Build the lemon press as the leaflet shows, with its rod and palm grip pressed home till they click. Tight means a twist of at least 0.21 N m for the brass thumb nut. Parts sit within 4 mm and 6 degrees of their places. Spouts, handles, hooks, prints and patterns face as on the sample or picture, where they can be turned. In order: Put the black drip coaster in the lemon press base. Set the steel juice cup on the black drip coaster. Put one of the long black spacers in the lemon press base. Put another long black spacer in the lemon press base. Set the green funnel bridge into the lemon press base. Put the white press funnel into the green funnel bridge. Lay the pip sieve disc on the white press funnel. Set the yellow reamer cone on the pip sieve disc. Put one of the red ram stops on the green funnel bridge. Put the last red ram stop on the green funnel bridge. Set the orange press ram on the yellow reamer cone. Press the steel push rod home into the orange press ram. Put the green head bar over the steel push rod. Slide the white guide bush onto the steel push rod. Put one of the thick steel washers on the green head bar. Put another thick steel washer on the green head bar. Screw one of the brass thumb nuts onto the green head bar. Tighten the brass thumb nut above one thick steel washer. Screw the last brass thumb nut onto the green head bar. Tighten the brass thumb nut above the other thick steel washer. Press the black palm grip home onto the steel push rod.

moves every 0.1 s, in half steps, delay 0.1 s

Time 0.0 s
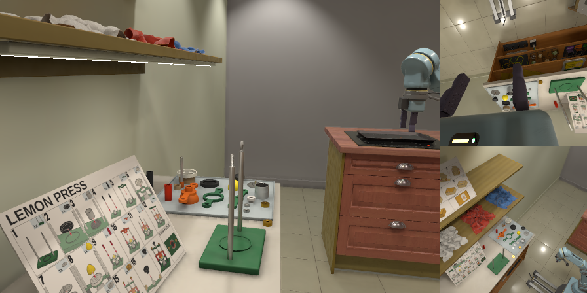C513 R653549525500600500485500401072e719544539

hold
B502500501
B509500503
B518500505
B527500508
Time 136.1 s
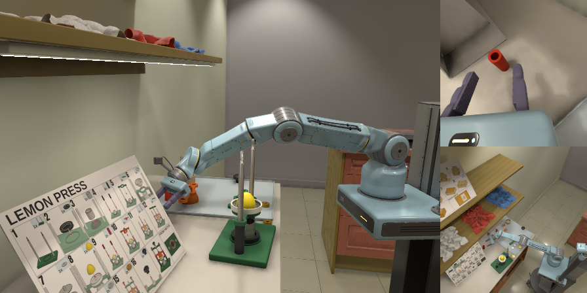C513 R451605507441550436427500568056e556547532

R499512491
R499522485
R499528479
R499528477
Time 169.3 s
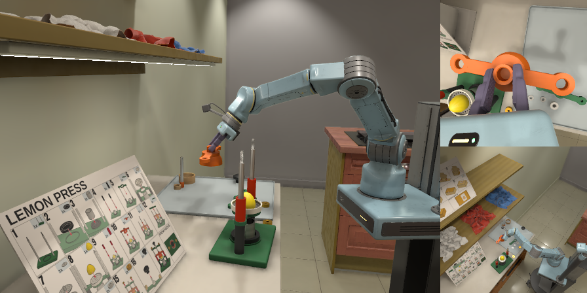C513 R495564527437577490484499599026e597507498

R543426428
R542426430500502500500
R540428431500502500500
R542428430
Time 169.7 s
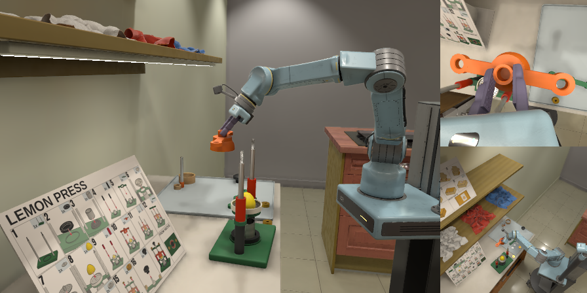C513 R504548511436577492486499599026e613503491

R545430428500502500500
R550438426500504500500
R554456425e559514469
R564486428500502500500
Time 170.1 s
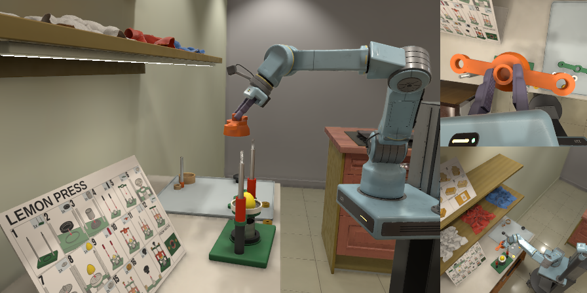C513 R514534495436577493488500599026e626501486

R569518436
R556544451
R535556469
R506544489500502500500
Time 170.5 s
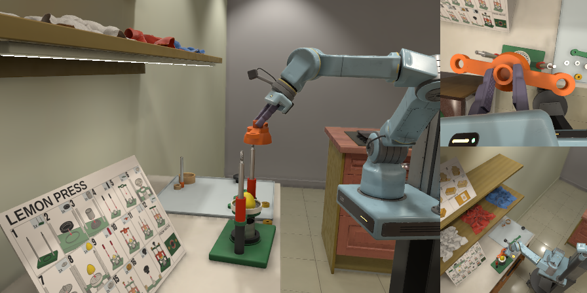C513 R527538483436577493489499599026e640507478

R489524501
R489510503
hold
hold
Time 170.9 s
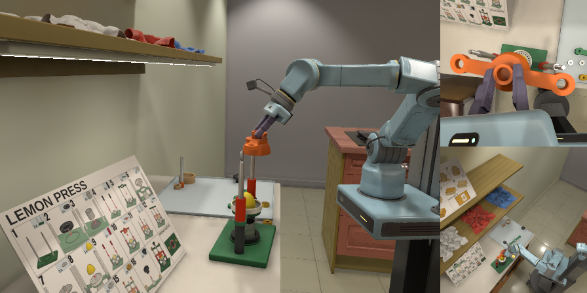C513 R526545482436577494490499600026e640510475

hold
R499498502
R497498503
R492500506497500501500
R490500505
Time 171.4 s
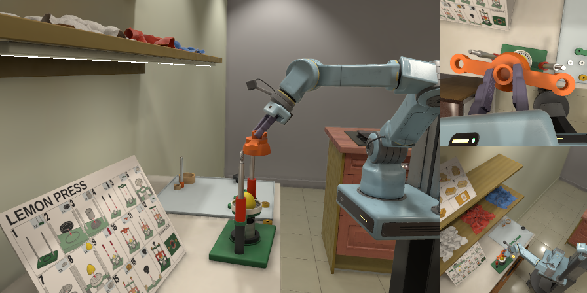C513 R526545482436577494490499599026e640510476

R492498506
R492498506
R490498505499498502500
R490498505
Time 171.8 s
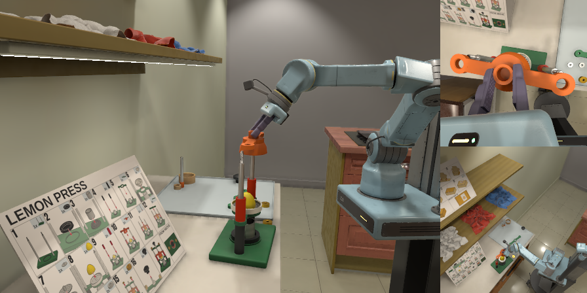C513 R524545483436576493490500599026e638510476

R492500506
R492504504
R494506504497500501500
R495506503
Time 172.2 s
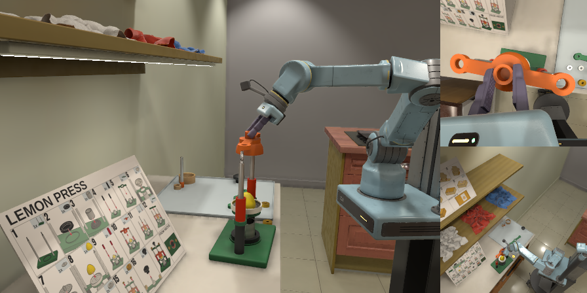C513 R522546484435576493489500599026e636509477

R497506503
R500508500
R502510501
R502510501
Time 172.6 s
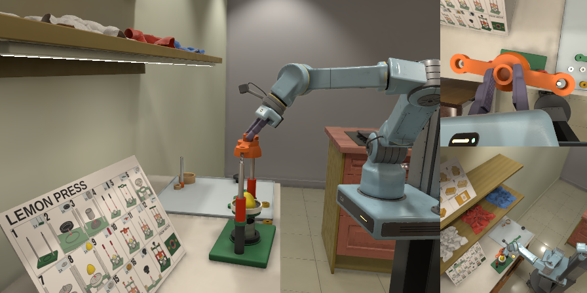C513 R521548485435576492489501599026e635510476

R500510500
R500508500
R500508500
R500510500
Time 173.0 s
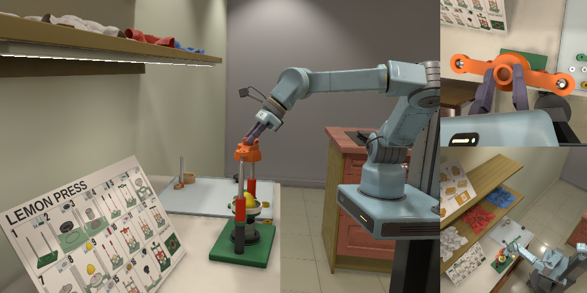C513 R521550485435576492489501599026e635511476

R502510501
R502510501
R502508501
R500508500
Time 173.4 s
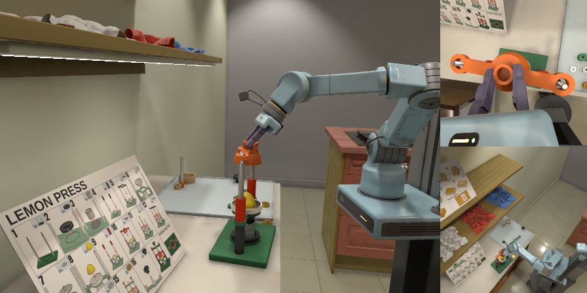C513 R521553485435576492489501599026e635511475

R500508500
R500510500
R502510501
R502508501
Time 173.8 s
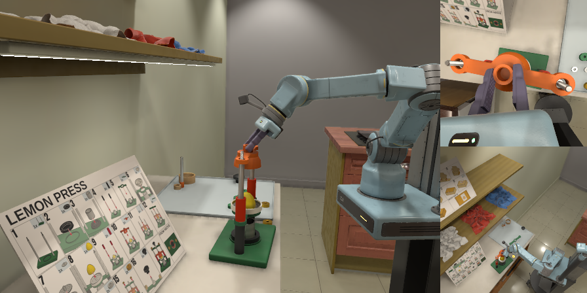C513 R521555485435576492489501599026e634512475

hold
hold
hold
R501510503
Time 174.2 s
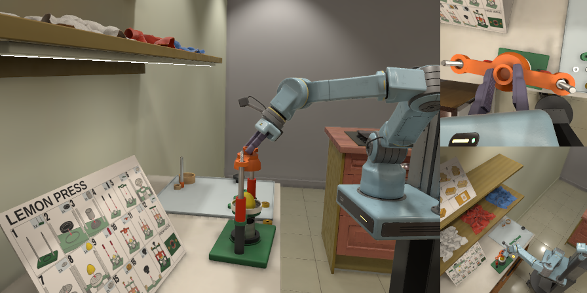C513 R521556485435575492490501599026e635513474

R501524503
R502542501
R502552501
R500558500
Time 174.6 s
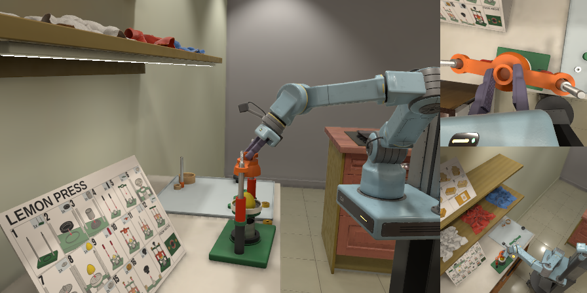C513 R521562485435575492489501599026e634515473

R499556502
R502546501
R502534501
R500524500
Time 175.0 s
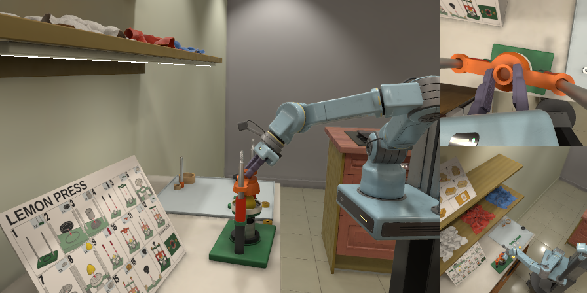C513 R521574485435576492489501599026e632520471

R500514500
R502506501
hold
hold
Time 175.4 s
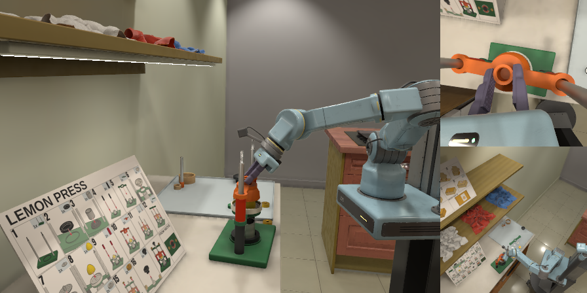C513 R521578485435576493489500599026e632522470

hold
R500498500500500500500
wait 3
R500498500500500500510
R500498500500500500509
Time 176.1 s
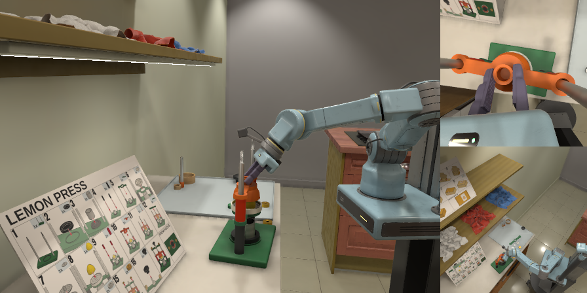C513 R521578485435576493489500599026e632522470

hold
hold
R500498500
R501488504498500499500
R499472508
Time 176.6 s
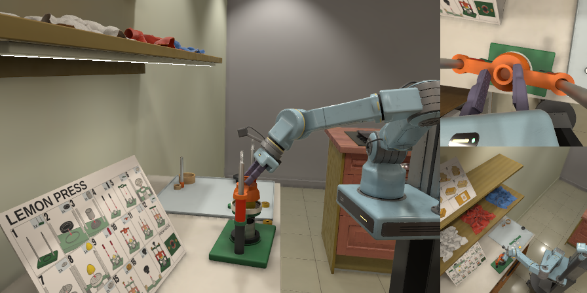C513 R520577485435576493489500599036e632522470

R499448510
R497428510
R493412515
R490404524
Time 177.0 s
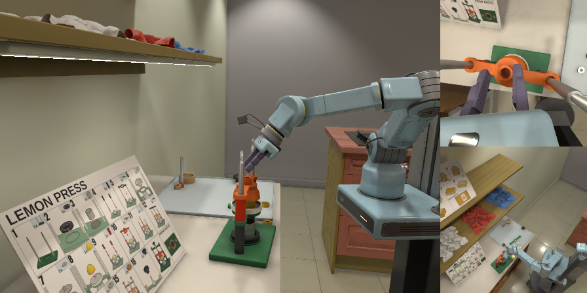C513 R520566487435576492489501599036e632515473

R489402528
R484406535
R476422553499500502500
R468448572
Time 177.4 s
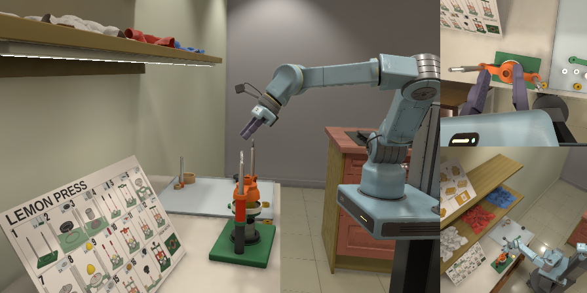C513 R518545493435576492489501599036e631505481

R464486585501500503500
R461520588e450488532
R463542587499502502500
R464550583
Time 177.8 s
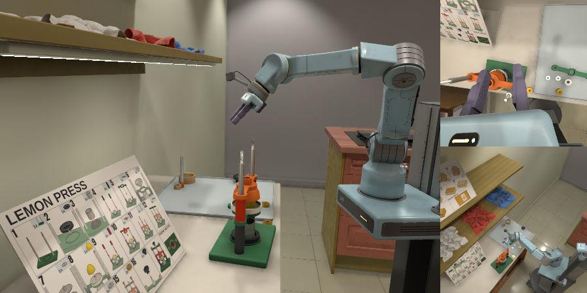C513 R510541510434575493490501599036e622499490

R464552583499500502500
R465552581
R466552584501502503500
R467552582
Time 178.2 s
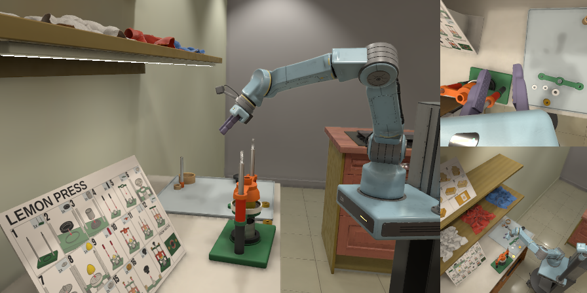C513 R502552529433574493490501600036e609499498

R465554581499500502500e431520538
R464554583499500502500e431526538
R466554584e431528543
R465552581499502502500e433532545
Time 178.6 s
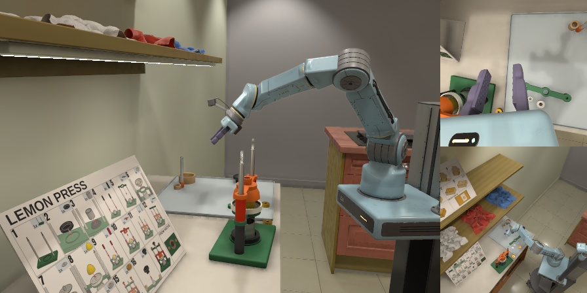C513 R494564547432573494491500600036e594503506

R464552583e432536547
R465552581499500502500
R466554584
R466554584501500503500
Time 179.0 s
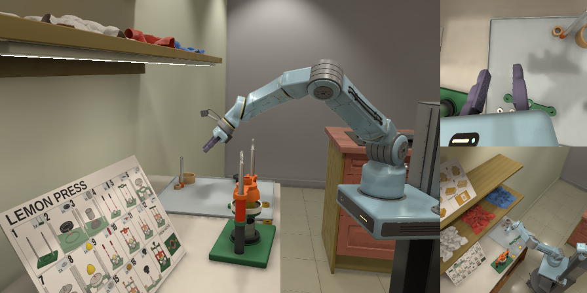C513 R487576566431573494492501600036e579511517

R465552581
R465552581499502502500e445556560
R467552582499502502500e450556562
R470546572e459550560
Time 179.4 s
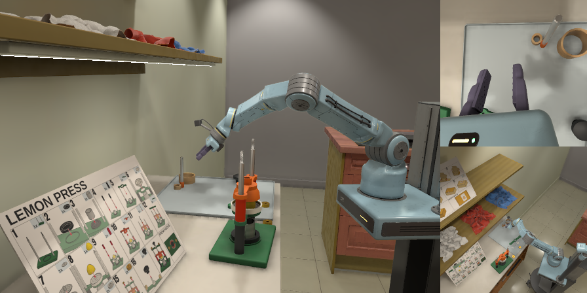C513 R479588584431572495493500600036e566521530

R475538563499500502500e468544553
R479532550499500502500
R482526541
R486520531
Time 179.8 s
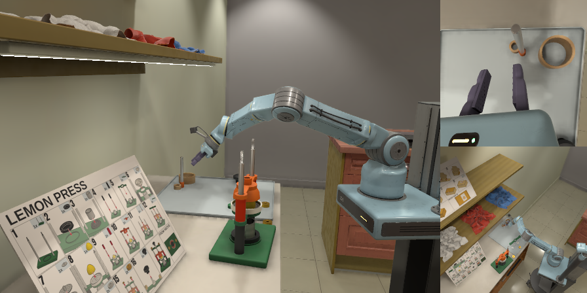C513 R474596597430571494493501600036e558531542

R493510515
hold
hold
R500500500
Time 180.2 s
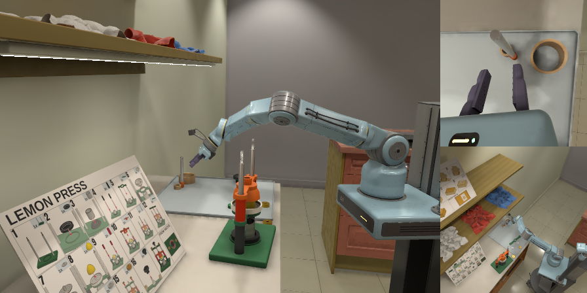C513 R471600602430571494493501600036e556534546

R500500500500500500490
R494508500
R487520500
R479532499502502501500
R471540499
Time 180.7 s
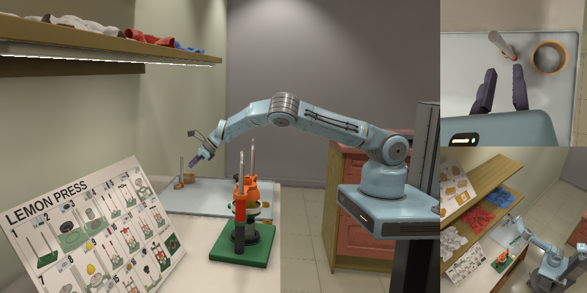C513 R470602602430571494493501600026e556536547

R467536498
R469526498
R472516495
R477512493
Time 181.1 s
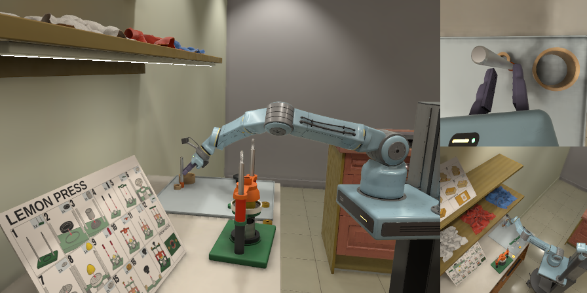C513 R464609602430571496494500600026e553544549

R487506496
hold
hold
R500500500499500502474
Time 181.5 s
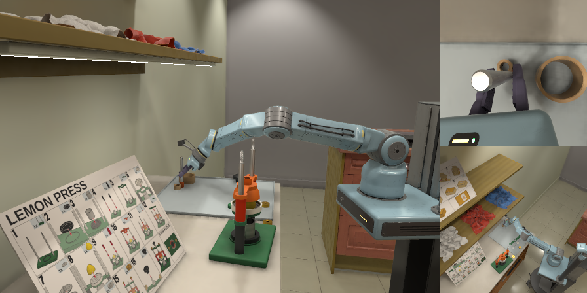C513 R460611601429571496494500600026e552547550

R500500500
R500500500500500500500
hold
hold
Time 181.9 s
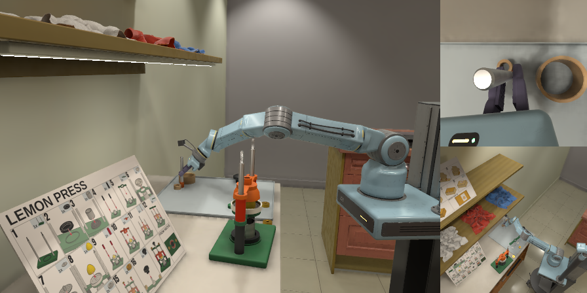C513 R460611601429570495494500600012e552547550

hold
hold
hold
hold
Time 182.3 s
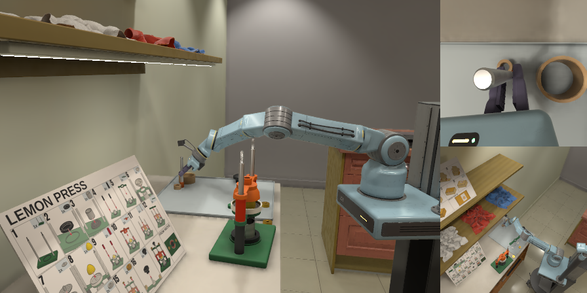C513 R460611601429570495494500600011e552547550

R500488500e501496498
R502470501e504486493
R505448491e509468486
R511432478500498500500e514454477
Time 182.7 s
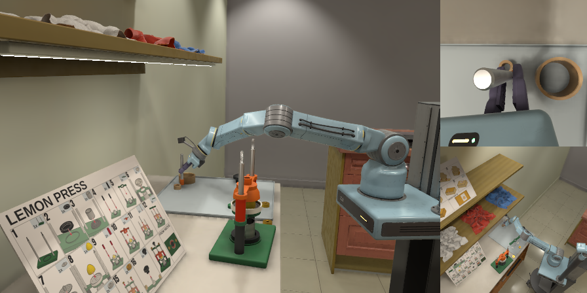C513 R460607601429570496494500600011e553546550

R524430453500496500500
R537438432500494500500
R543440419500494500500
R544440418500494500500e544434430
